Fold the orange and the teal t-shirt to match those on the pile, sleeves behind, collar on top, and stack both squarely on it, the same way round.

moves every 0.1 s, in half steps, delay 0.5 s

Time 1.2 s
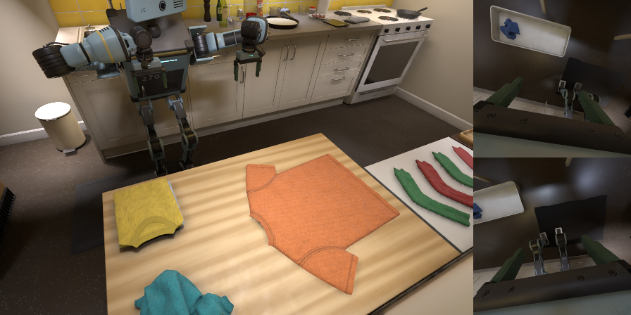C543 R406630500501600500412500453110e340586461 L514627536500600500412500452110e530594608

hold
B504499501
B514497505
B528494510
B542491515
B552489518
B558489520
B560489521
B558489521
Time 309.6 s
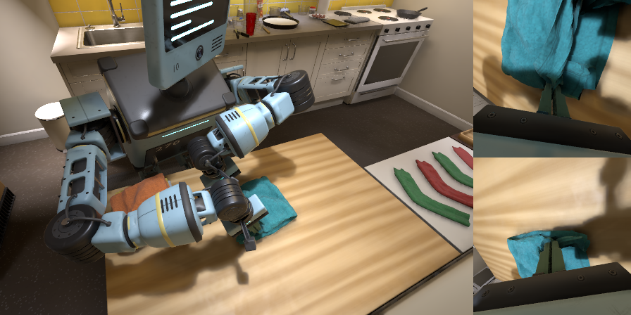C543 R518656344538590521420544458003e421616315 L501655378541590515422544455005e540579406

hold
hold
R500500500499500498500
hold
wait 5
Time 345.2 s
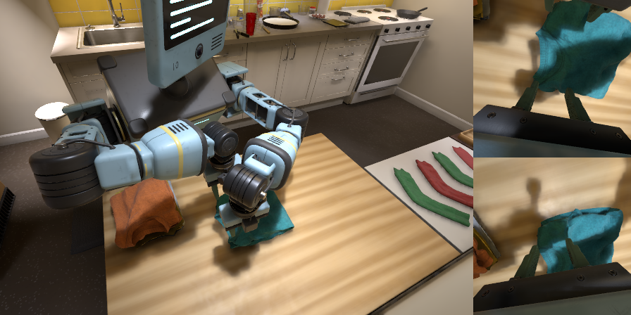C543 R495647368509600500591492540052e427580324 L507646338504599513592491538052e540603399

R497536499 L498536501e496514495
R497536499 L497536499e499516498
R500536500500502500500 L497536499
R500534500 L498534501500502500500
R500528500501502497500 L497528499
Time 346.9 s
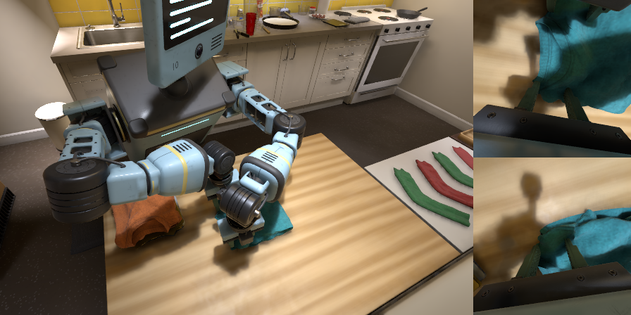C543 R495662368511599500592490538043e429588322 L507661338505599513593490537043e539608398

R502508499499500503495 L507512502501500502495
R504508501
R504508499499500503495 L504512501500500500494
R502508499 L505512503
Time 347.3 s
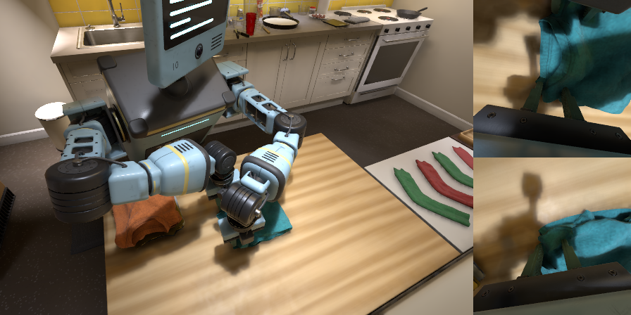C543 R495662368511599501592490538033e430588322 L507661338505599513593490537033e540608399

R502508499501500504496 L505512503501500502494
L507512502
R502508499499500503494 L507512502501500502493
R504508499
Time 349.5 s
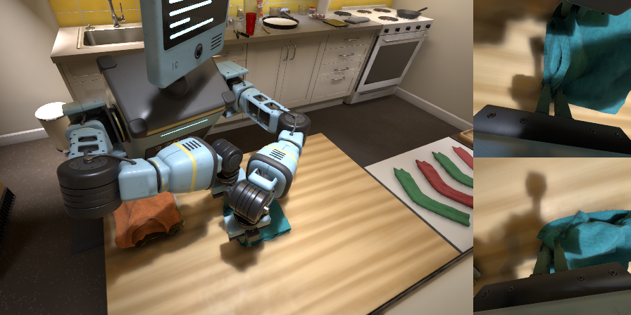C543 R498662369508600500592493537009e434588324 L509661339502599511593494537010e543608401

R505466503499500503500 L507466502498500501500e506476506
R506466505 L508466504499500503500
R510466505 L509466503
R509468503501500502500 L509466503
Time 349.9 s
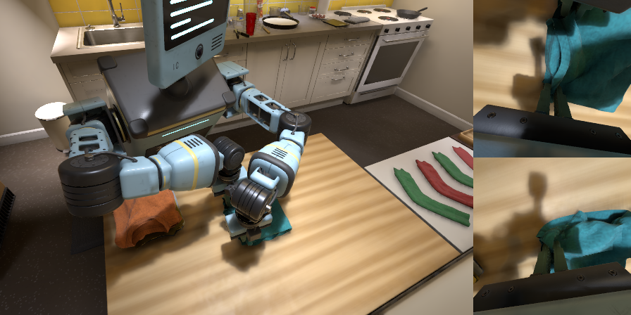C543 R498660369507600499592494538008e434587325 L510659339501599512593495537009e544608401

R509470503 L509470503
R509474503e506484511 L509474503
R508480504e506484511 L508480504
R505488503 L505488503
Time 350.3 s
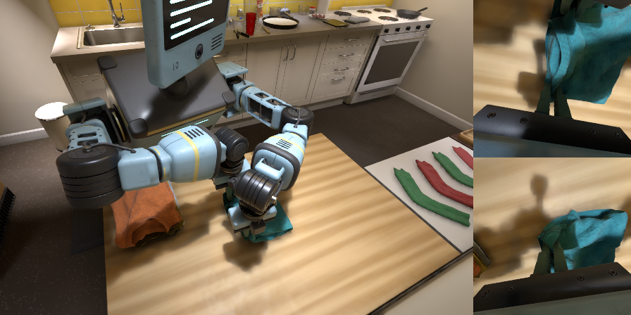C543 R500652370505600498593496537008e434583326 L512652340500599511593496537009e545604402

hold
hold
hold
hold
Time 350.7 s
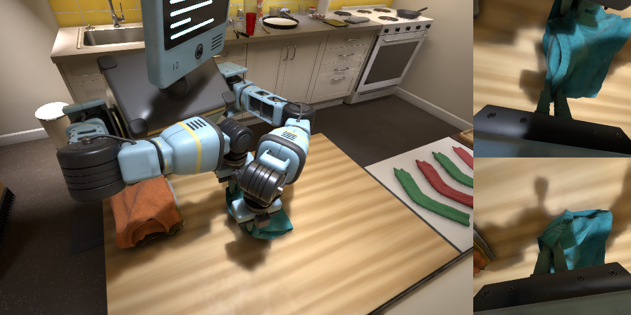C543 R502646371505600498593496537008e435580328 L514645340500599511593496537009e546601403

R503494503 L503494501
R508488504 L507488502499500503500
R512482505 L509482503
R511480503499498503500 L509480503
R509478503 L509478503500498500500
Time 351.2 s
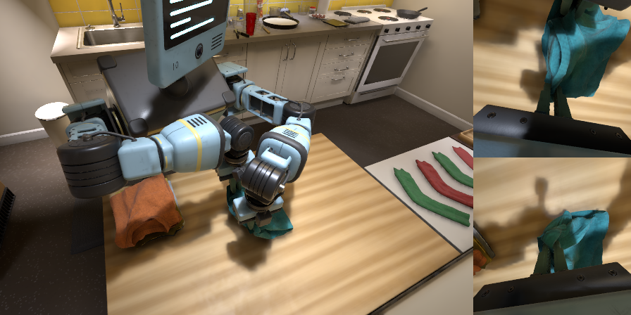C543 R502645371505600499593496537008e436579329 L514644341500599511593496537009e546600404

R512478505 L511478503
R512476505 L514476504e504480507
R512474505500498500500e504496505 L512476505500498500500e503472510
R509474503e506488511 L512474505e501468510
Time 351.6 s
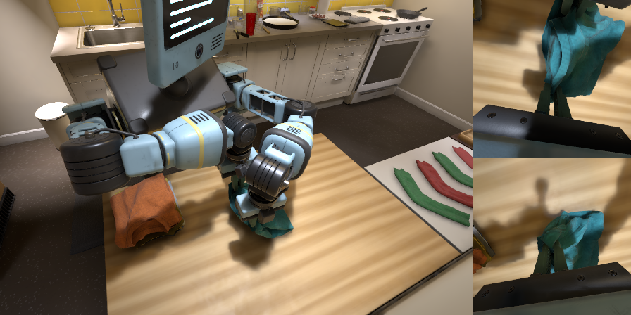C543 R504642372505600498593496537008e437578330 L516642341499599511593497537009e547599405

R509474503 L512472505500498500500e500472506
R508470504500498500500 L512470505501498502500
R505470503501496502500 L510470505501496502500
R502468499499496503500 L510468505
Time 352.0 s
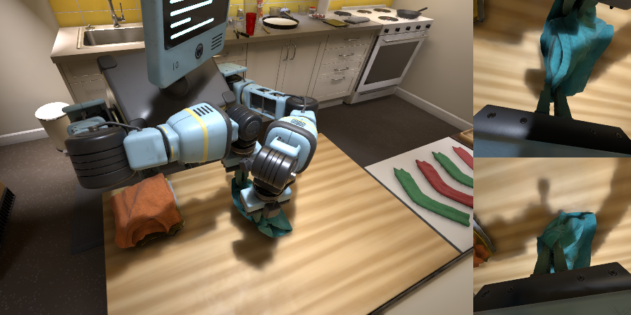C543 R506637372504600498592497538008e438576332 L518637342498599511592497538009e548596406

R500468500498496501500 L510466505498496501500e501474508
R498464501500494500500 L510464505498494501500e497462511
R498462501500492500500 L511464507500490500500e498466513
R496462499499490503500 L511462507501488502500
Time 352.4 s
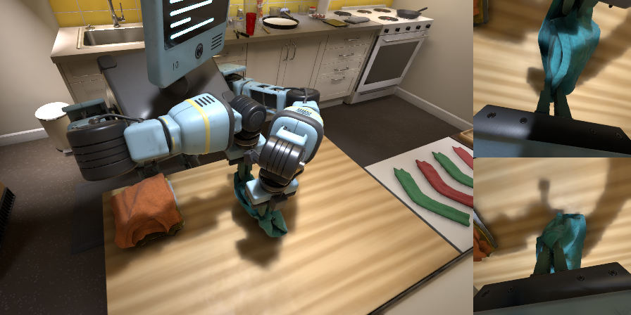C543 R508631373504600498592498540008e439574334 L521631343497599511592498540009e548591408

R496462499499488503500 L510460505499488503500
R496464499500486500500 L508464506500486500500
R494466500500484500500 L506466506500484500500
R492468501500484500500 L502468506500484500500
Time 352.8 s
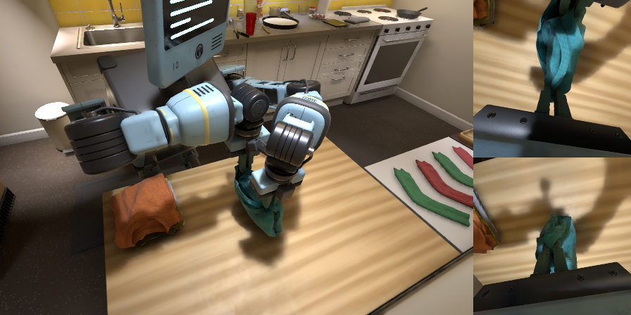C543 R508624373503600498590498544008e439571336 L523623344497599510590499543009e548585410

R491472499500482500500 L502472506500484500500
R488476495500480500500 L498476507500480500500
R484478495500478500500 L496478508500476500500
R475480493500474500500 L493480511500474500500e502482512
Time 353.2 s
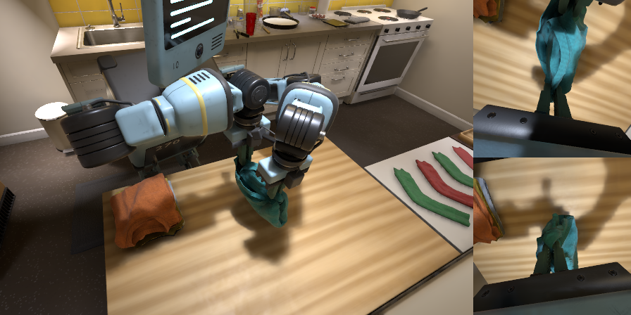C543 R507616373502600497586499552008e438568337 L525615346495599509585500552009e548581412

R470480491500470500500 L490480514500470500500e502480514
R464482486500468500500 L488480514500466500500e505484515
R462484485501466502500 L486484517500464500500e507486517
R459486484501464502500 L485486519500464500500
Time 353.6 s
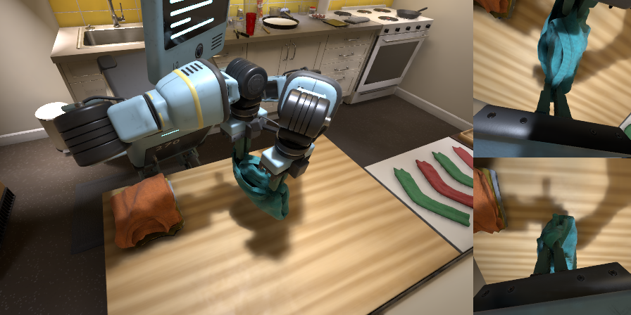C543 R505610373503600498577500563008e436567337 L525609347493599508577500563008e548578413

R457488484500462500500 L486486521500464500500
R459488484500462500500 L483488520501464502500
R461490483500464500500 L481492521503464501500
R465494484500466500500 L481494521502464499500
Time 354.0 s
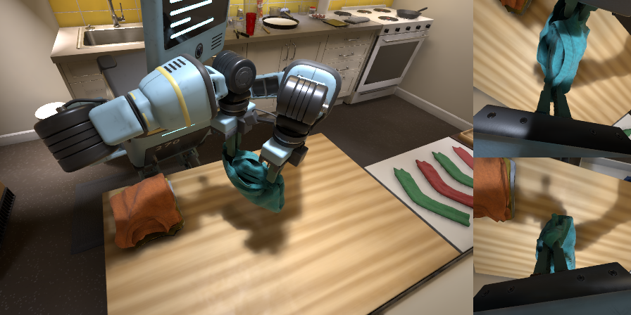C543 R498606370503600498561500579008e431567334 L522605350492599506561500580008e549575416

R467496483500466500500 L479496521500466500500
R467496483501466502500 L478496522500466500500
R467498483501466502500 L476496522500464500500
R467498483500466500500 L469496522500464500500
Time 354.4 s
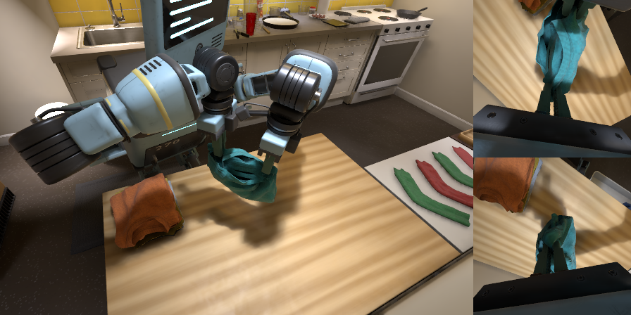C543 R489603367503600499537500593008e425569329 L519603354490599504537500593008e551572420

R469498481500466500500e470510486 L467498523500466500500
R469498482500466500500 L469498520500466500500
R472496484500466500500 L469498520503468501500
R474498485500468500500 L469498520503468501500
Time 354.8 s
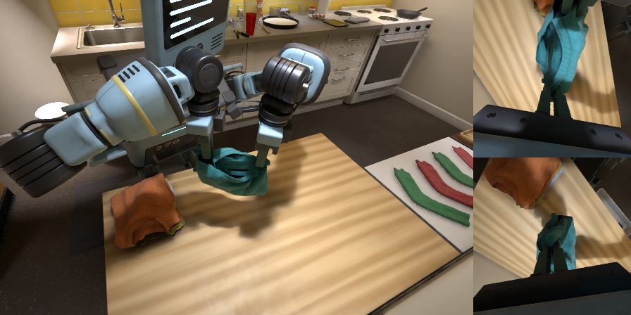C543 R482602363503600500512500599008e419572324 L514602359490599501512500599008e552570423

R479500486500470500500e475502493 L468498519500470500500e501498502
R481500487500472500500e472492498 L470498518500470500500
R482500491500472500500e478496497 L474500517500472500500e500502500
R484500490500474500500 L476500516500474500500e501500502
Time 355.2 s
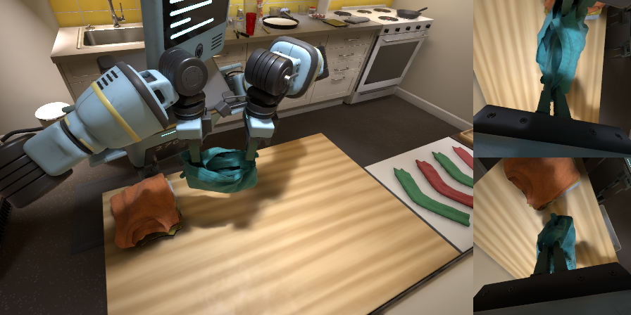C543 R475602359504600501487500599008e413575321 L507601363490599498487500599007e553568427

R486500490500476500500 L475500514500474500500e499502496
R488500489500476500500 L476500512500476500500e498504492
R489500491500476500500 L476500512500478500500e496502493
R491500490501478502500e485498499 L478500511500478500500
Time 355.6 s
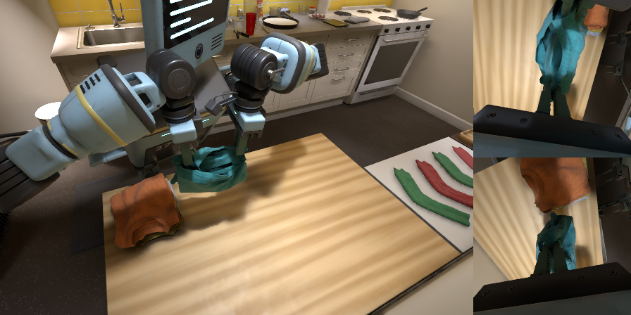C543 R471602356503600501465500594008e407576319 L501601367490599496465500594007e552566428

R491498492501480502500e482488504 L478500511501480502500e494496495
R493498492500482500500e484492501 L480500510501480502500e497504490
R496500493500482500500 L482500510502482499500e497506490
R496500493500484500500 L483500507500484500500
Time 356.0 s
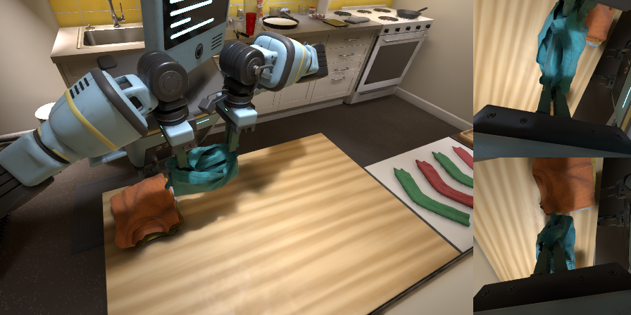C543 R468602354503600502448500586008e405578318 L496601370491599494448500586007e552567427

R496500493500486500500 L483500507500486500500
R496500495500486500500 L483500507500486500500
R496500495500488500500 L487500506500488500500e496502493
R499500496500492500500 L493500504500492500500
